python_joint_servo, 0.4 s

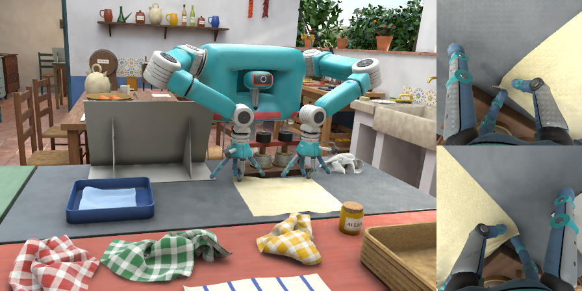R joints 79 49 -98 111 -102 64 84, 385 -181 17, -1 0 -100, -100 6 1, 13, tips 0 -14 122, 91 0 113, 0 13 122, -90 0 114. L joints 86 28 -100 94 -94 62 80, 413 69 17, 0 1 -100, 100 -6 0, 13, tips 0 14 122, 89 0 115, 0 -13 122, -89 0 115. Torso joints 473. Base. Camera 1489 -644 452, -91 32 -26, 32 95 4
right.servo_j([1.372, 0.853, -1.710, 1.941, -1.779, 1.109, 1.473])
right.gripper.move(0.013)
right.move_thumb(0.000, -0.014, 0.122)
right.move_index(0.091, 0.000, 0.113)
right.move_middle(0.000, 0.013, 0.122)
right.move_ring(-0.090, 0.000, 0.114)
left.servo_j([1.505, 0.497, -1.753, 1.647, -1.640, 1.089, 1.400])
left.gripper.move(0.013)
left.move_thumb(0.000, 0.014, 0.122)
left.move_index(0.089, 0.000, 0.115)
left.move_middle(0.000, -0.013, 0.122)
left.move_ring(-0.089, 0.000, 0.115)
torso.move(0.473)
base.move(0.000, 0.000, 0.000)

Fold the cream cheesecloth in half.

right.servo_j([1.373, 0.853, -1.710, 1.943, -1.779, 1.109, 1.475])
right.gripper.move(0.028)
right.move_thumb(0.000, -0.021, 0.123)
right.move_index(0.096, 0.000, 0.108)
right.move_middle(0.000, 0.020, 0.123)
right.move_ring(-0.095, 0.000, 0.110)
left.servo_j([1.506, 0.497, -1.753, 1.647, -1.639, 1.089, 1.399])
left.gripper.move(0.029)
left.move_thumb(0.000, 0.021, 0.123)
left.move_index(0.095, 0.000, 0.110)
left.move_middle(0.000, -0.022, 0.123)
left.move_ring(-0.096, 0.000, 0.110)
